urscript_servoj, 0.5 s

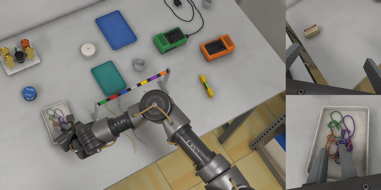R joints 93 -11 -114 86 -54 -41 -16, 593 121 34, 68 24 -69, 34 -94 0, 20. L joints 96 135 -85 132 -42 22 -131, 283 542 204, 80 -29 -52, -54 -72 -43, 110. Torso joints 652. Camera 27 201 1511, 36 -26 -90, -39 -91 10
servoj([1.6264, -0.1899, -1.9851, 1.5072, -0.9484, -0.7078, -0.2847]) # right
rq_move(209) # right
servoj([1.6675, 2.3586, -1.4837, 2.2961, -0.7371, 0.3755, -2.2794]) # left
rq_move(0) # left
set_torso([0.652])

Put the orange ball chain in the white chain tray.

servoj([1.7643, -0.1765, -1.9015, 1.7785, -1.2030, -0.8303, 0.0355]) # right
rq_move(117) # right
servoj([1.6688, 2.3584, -1.4883, 2.2959, -0.7362, 0.3734, -2.2821]) # left
set_torso([0.653])
